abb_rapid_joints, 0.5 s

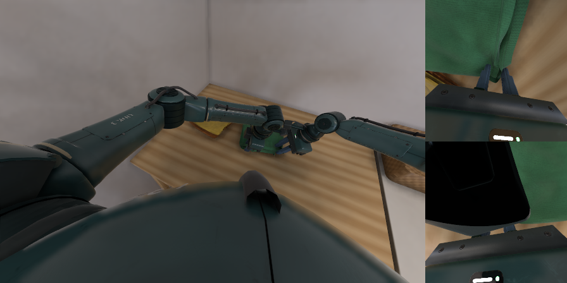R joints 73 46 -95 88 93 -54 -66, 503 -172 779, 8 38 -92, 96 21 18, 23. L joints 74 -2 -97 68 66 -85 -14, 486 -42 778, 17 17 -97, -99 -1 -17, 25. Torso joints 357. Base. Head 14 53. Camera 101 19 1277, 59 15 -79, 25 -97 0
T_ROB_R: MoveAbsJ [73.4,45.8,-95.4,88.4,93.4,-54.1,-66.4], vmax, fine, tool0;
T_ROB_R: g_MoveTo 22.8;
T_ROB_L: MoveAbsJ [74.2,-2.3,-97.4,68.1,65.6,-84.9,-13.9], vmax, fine, tool0;
T_ROB_L: g_MoveTo 24.6;
Set_torso [357.1];
Set_base [0.0,0.0,0.0];
Set_head [14.2,52.6];

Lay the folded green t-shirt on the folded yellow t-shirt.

T_ROB_R: MoveAbsJ [73.4,44.9,-95.7,87.7,91.6,-53.3,-61.2], vmax, fine, tool0;
T_ROB_R: g_MoveTo 7.9;
T_ROB_L: MoveAbsJ [74.0,-3.6,-97.1,64.3,65.9,-84.8,-14.4], vmax, fine, tool0;
T_ROB_L: g_MoveTo 7.6;
Set_base [-0.1,0.0,0.0];
